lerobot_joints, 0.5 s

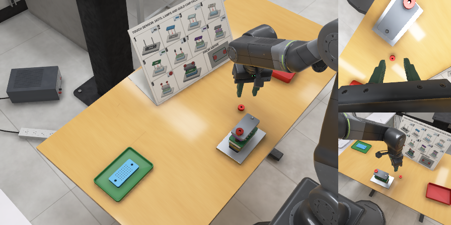R joints 17 29 95 0 56 28, 458 -188 938, 0 -1 -100, 69 72 -1, 40. Torso joints 421. Base. Camera 133 565 1863, 40 -45 -80, -75 -66 0
{"j1.pos": 16.6, "j2.pos": 28.6, "j3.pos": 95.1, "j4.pos": -0.4, "j5.pos": 56.3, "j6.pos": 27.6, "grip.pos": 36, "t1.pos": 421.5, "forward.pos": 0.0, "left.pos": 0.0, "turn_left.pos": 0.0}

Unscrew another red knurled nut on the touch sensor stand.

{"j1.pos": 9.4, "j2.pos": 22.7, "j3.pos": 103.3, "j4.pos": -0.1, "j5.pos": 54.0, "j6.pos": 95.3, "grip.pos": 36, "t1.pos": 421.5, "forward.pos": -0.1, "left.pos": 0.0, "turn_left.pos": 0.0}
